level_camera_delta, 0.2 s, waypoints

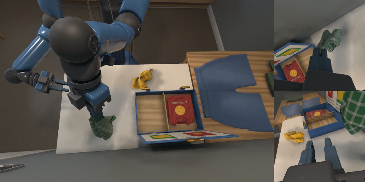R -300 674 235, 96 24 -14, -14 0 -99, 22. L -89 411 65, 2 91 -42, -78 28 57, 2. Base. Camera 947, 7 95 31, 100 -7 0

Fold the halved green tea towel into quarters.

R500500500500500500500 L499500503500495505498 B500500500
